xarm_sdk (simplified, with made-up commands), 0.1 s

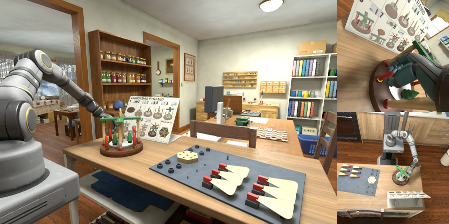R 551 233 931, 5 0 -100, 85 -53 4, 23, tips 12 21 105, 20 57 105, 5 57 105. Base. Camera -78 -561 1190, 84 53 -16, 53 -85 0
arm.set_servo_cartesian([551.3, 232.9, 930.8, 177.6, -1.2, 58.3])
arm.set_gripper_position(240)
arm.move_thumb(12.3, 21.5, 104.6)
arm.move_index(20.2, 57.0, 104.9)
arm.move_middle(5.1, 56.6, 104.9)
base.move(0.0, 0.0, 0.0)

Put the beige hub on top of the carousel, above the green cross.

arm.set_servo_cartesian([551.1, 232.6, 964.2, 177.6, -1.1, 58.4])
arm.set_gripper_position(242)
arm.move_thumb(12.4, 21.2, 104.6)
arm.move_index(20.2, 57.5, 104.9)
arm.move_middle(5.1, 56.7, 104.9)
base.move(-0.1, 0.0, 0.0)
